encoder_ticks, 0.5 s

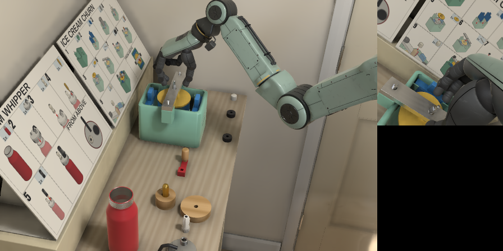R joints 22 37 87 20 -93 -27, 730 -176 203, -1 1 -100, 98 20 -1, 44, tips 19 24 148, 30 88 150, 8 87 149, -13 48 79. Torso joints 717. Camera 185 1074 1068, 29 -74 -60, -92 -40 4
2303,2473,3040,2272,989,1739,44,19,24,148,30,88,150,8,87,149,-13,48,79,717

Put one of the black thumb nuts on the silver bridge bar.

2399,2486,3107,2333,886,1686,42,19,25,148,30,87,149,8,87,149,-13,48,79,717
